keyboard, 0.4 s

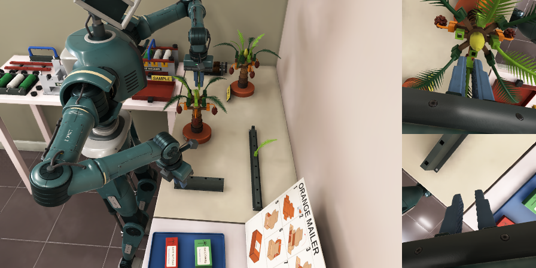R -66 811 680, 15 97 19, 78 0 -62, 19. L -5 701 1106, 2 100 7, -99 1 12, 10. Base. Camera 1823, 0 66 75, 100 0 0

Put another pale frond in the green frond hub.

L> a7 f11 w4 q3 x10
